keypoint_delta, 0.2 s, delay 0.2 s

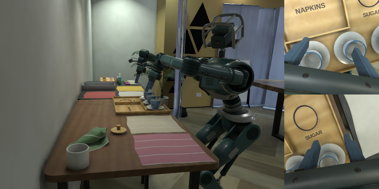R -37 242 1606, -26 97 0, 0 0 100, 49. L 48 252 1376, -36 93 10, 28 1 96, 88. Base. Camera 1185, 0 21 98, 100 -2 0

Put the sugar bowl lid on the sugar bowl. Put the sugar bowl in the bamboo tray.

R507505463507500498503500498 L481500430478496514498495465 B500500500
